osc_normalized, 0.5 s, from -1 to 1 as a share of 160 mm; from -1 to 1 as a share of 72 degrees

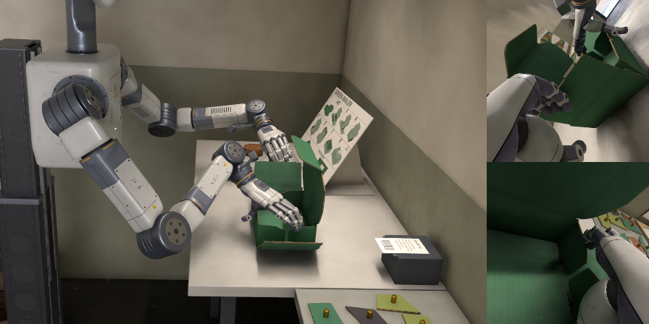R 543 -57 45, 15 -9 -99, 83 -53 17, 96, tips 15 -37 106, 21 130 106, 4 131 108, -12 131 105, -31 125 84. L 585 245 106, 36 -43 -83, 1 89 -45, 45, tips 16 -24 124, 21 -80 126, 4 -88 125, -13 -92 121, -28 -93 108. Base. Camera 348 -1442 745, 7 93 -35, 100 -6 5

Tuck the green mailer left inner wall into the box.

[-0.002, 0.000, -0.009, 0.000, 0.000, 0.000, -1.00, 0.000, 0.000, 0.000, 0.005, 0.003, 0.006, 0.000, 0.000, 0.000, 0.000, 0.000, 0.000, 0.000, 0.000, 0.000, 0.036, -0.357, 0.085, 0.035, -0.189, 0.088, -0.54, -0.015, 0.226, 0.025, 0.000, -0.109, 0.001, 0.000, -0.066, 0.004, 0.000, 0.000, 0.000, 0.000, 0.000, 0.000, 0.000, 0.000, 0.000]
